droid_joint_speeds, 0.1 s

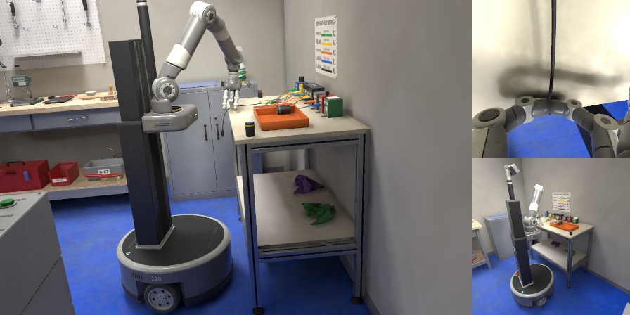R joints -26 30 40 110 -39 68 143, 298 394 866, -9 -13 -99, 7 -99 13, 0, tips 0 -12 157, 30 120 161, 0 5 158, -30 119 161. Torso joints 661. Base. Camera 694 -1805 1274, -17 94 -30, 99 15 -8

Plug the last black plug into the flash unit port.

[0.00, 0.00, 0.00, 0.00, 0.00, 0.00, 0.00, 1.00, 0.000, 0.000, 0.000, 0.000, -0.027, 0.019, 0.000, 0.013, 0.015, 0.000, -0.025, 0.021, 0.000, 0.000, 0.000, 0.00]
